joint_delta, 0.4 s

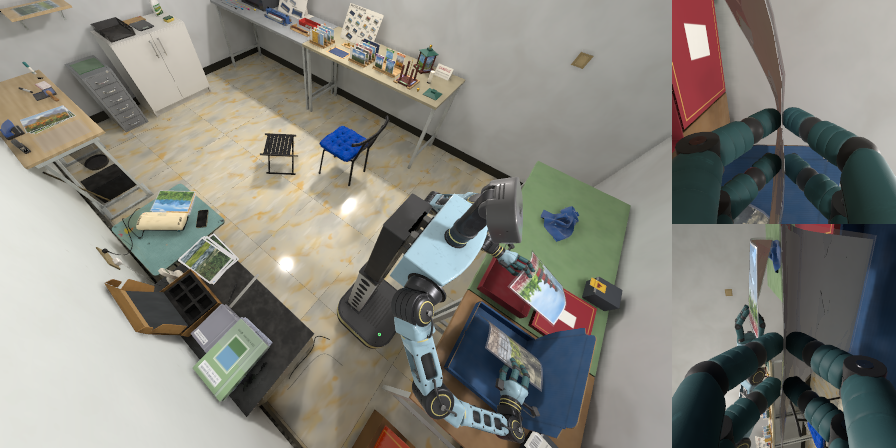R joints 50 30 -69 58 -35 65 -104, 520 -31 206, -8 97 -23, 2 -23 -97, 0, tips 18 -7 132, 19 8 133, -19 7 133, -19 -9 132. L joints -43 18 17 117 -7 12 -149, 427 371 216, 100 0 -3, 3 0 100, 0, tips 19 6 133, 19 -9 132, -19 -9 132, -19 5 132. Torso joints 829. Base. Camera -18 -513 1224, -31 41 -86, 75 66 4

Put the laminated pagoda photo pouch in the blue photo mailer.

R499484480443466502479500t500529482i500460470m500459469r500540471 L500500500500500501500500t500472482i500538473m500538473r500464472 B500500500
